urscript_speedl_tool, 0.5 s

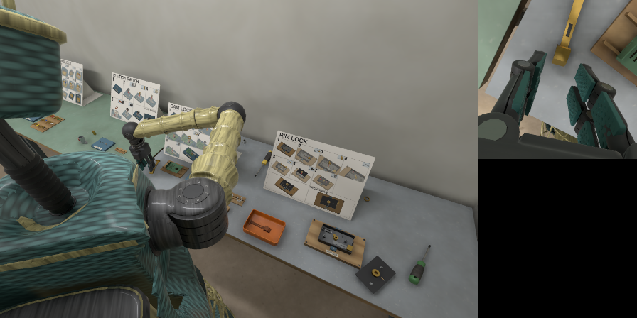R -513 911 876, 0 100 0, 99 0 -17, 38. Base. Camera 976, -2 71 71, 100 3 0

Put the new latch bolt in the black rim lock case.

speedl(in_tool([-0.024, 0.001, 0.043, 0.02, -0.01, 0.00]), a=5)
rq_move(168)
set_base([0.000, 0.000, 0.000])
